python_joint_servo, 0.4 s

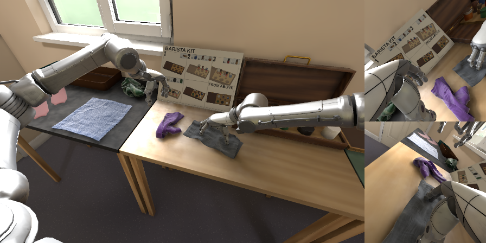R joints 91 37 -103 98 88 -23 6, 647 38 16, 1 2 -100, 29 96 2, 103, tips 9 -9 133, 26 109 136, 7 112 135, -11 44 71. L joints 53 69 -35 97 -107 70 -162, 654 292 165, 0 0 -100, -95 30 0, 69, tips 12 -8 134, 25 -94 136, 7 -93 136, -11 -43 72. Torso joints 641. Base. Head 17 41. Camera 136 26 547, 71 22 -66, 29 -96 0
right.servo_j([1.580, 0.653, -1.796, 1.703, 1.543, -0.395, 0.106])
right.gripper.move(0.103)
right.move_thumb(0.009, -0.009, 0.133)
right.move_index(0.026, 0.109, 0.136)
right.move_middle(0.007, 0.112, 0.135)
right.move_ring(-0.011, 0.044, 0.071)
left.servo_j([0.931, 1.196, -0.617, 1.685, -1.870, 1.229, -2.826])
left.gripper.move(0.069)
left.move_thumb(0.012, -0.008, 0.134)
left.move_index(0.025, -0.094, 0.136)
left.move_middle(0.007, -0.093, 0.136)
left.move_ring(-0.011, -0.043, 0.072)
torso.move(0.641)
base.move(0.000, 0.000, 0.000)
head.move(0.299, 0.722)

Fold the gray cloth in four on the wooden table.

right.servo_j([1.579, 0.650, -1.796, 1.699, 1.551, -0.400, 0.100])
right.gripper.move(0.080)
right.move_thumb(0.009, 0.006, 0.136)
right.move_index(0.026, 0.102, 0.137)
right.move_middle(0.007, 0.103, 0.136)
right.move_ring(-0.011, 0.044, 0.065)
left.servo_j([0.932, 1.195, -0.617, 1.683, -1.871, 1.230, -2.827])
left.move_thumb(0.012, -0.009, 0.134)
left.move_middle(0.007, -0.094, 0.136)
left.move_ring(-0.011, -0.043, 0.071)
